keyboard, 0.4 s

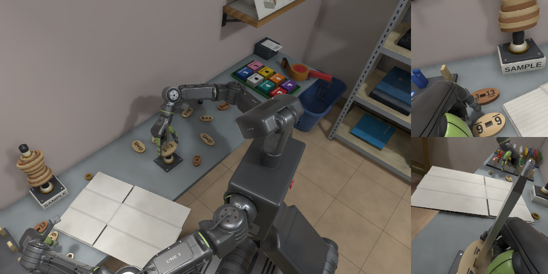R -99 1026 856, 28 92 -26, -68 0 -73, 58, tips 15 -2 125, 15 97 126, 6 45 63, -10 43 56, -22 42 50. L -485 1077 462, 14 93 35, 91 1 -42, 33, tips 15 -13 124, 15 -80 126, 7 -43 74, -10 -40 66, -21 -39 59. Base. Camera 1123, 4 74 67, 100 -6 0

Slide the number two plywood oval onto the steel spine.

R> a8 r4 w7 z7 thumb 0 -14 -1 index 0 10 -2 L> x1
